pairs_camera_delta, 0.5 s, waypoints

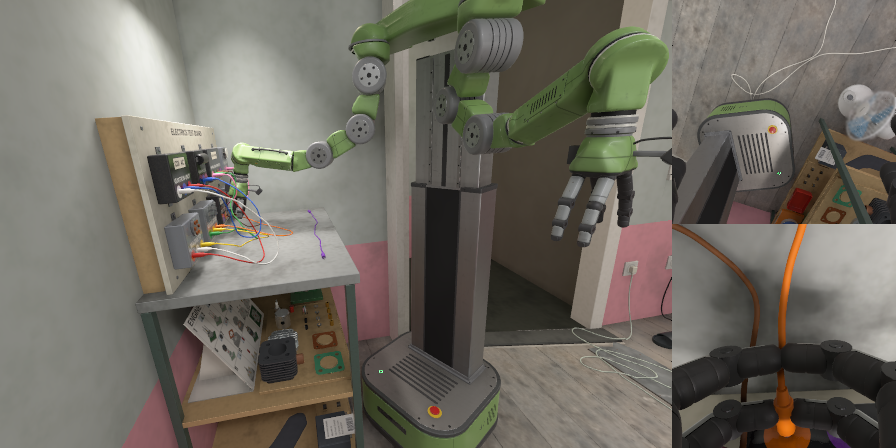R -405 -25 1223, -18 95 24, 13 27 -96, 0, tips 18 -7 130, 18 5 130, -18 10 130, -18 -11 129. L 436 4 514, 7 96 28, -86 20 -47, 126, tips 18 74 147, 18 -74 147, -18 -74 147, -18 74 147. Base. Camera 1199, -7 -96 -28

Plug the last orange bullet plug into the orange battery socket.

R: position x=-15 y=-7 z=-5 rotation rx=+0.2 ry=-0.1 rz=-0.1 thumb thumb_x=+0 thumb_y=+17 thumb_z=-14 index index_x=+0 index_y=-27 index_z=-23 middle middle_x=+0 middle_y=-27 middle_z=-21 ring ring_x=+0 ring_y=+26 ring_z=-20 | L: position x=-1 y=+0 z=+0 rotation rx=+0.0 ry=+0.0 rz=-0.2 | base forward=+1 left=+0 turn_left=+0.0
